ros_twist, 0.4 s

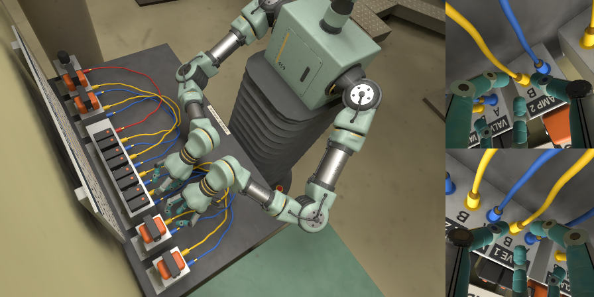R 625 66 75, 65 1 -76, -10 99 -7, 32, tips 0 -24 147, 21 12 147, -21 12 146. L 624 179 74, 66 -1 -75, 8 99 6, 32, tips 0 24 147, 21 -12 146, -20 -12 146. Base. Camera 732 379 962, -36 -33 -87, -83 53 15

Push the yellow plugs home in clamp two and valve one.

right_twist: {linear: {x: -0.069, y: -0.061, z: 0.095}, angular: {x: 0.02, y: 0.41, z: -0.51}}
right_gripper: {position: 0.032}
right_thumb: {thumb_x: 0.000, thumb_y: 0.000, thumb_z: 0.000}
right_index: {index_x: 0.000, index_y: 0.000, index_z: 0.000}
right_middle: {middle_x: 0.000, middle_y: 0.000, middle_z: 0.000}
left_twist: {linear: {x: -0.070, y: 0.059, z: 0.096}, angular: {x: -0.06, y: 0.41, z: 0.53}}
left_gripper: {position: 0.032}
left_thumb: {thumb_x: 0.000, thumb_y: 0.000, thumb_z: 0.000}
left_index: {index_x: 0.000, index_y: 0.000, index_z: 0.000}
left_middle: {middle_x: 0.000, middle_y: 0.000, middle_z: 0.000}
cmd_vel: {linear: {x: 0.000, y: 0.000}, angular: {z: 0.000}}
